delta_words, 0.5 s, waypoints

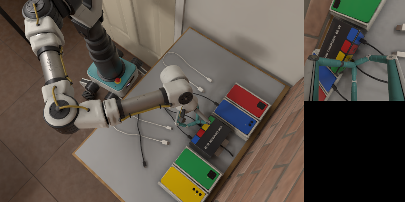R 136 948 255, 37 88 -31, -67 48 57, 0, tips 0 -2 164, 8 2 166, -7 3 166. Camera 955, -6 93 36, 100 6 0

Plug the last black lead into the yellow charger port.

R left 9 down 4 away 23 ccw 8 tipleft 1t500503498i490497495m510495494
